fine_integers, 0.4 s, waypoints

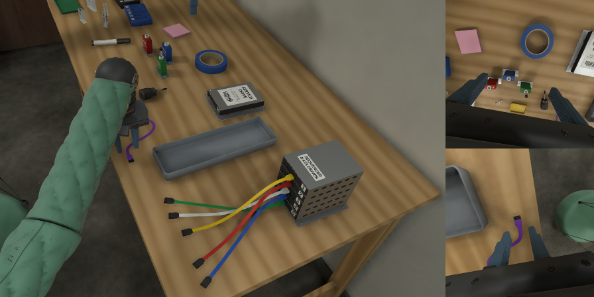R 636 -290 42, 0 0 -100, -99 -11 0, 32. L 913 90 216, 0 0 -100, 0 -100 0, 110. Camera 575 -960 737, 30 62 -73, 93 -36 8
63648,-29025,4154,23330,-20996,-42,3205,91337,8970,21603,-31387,-18,30,11000

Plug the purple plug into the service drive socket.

63665,-29099,1725,23405,-20932,-24,3205,91357,8983,21583,-31392,-18,19,11000
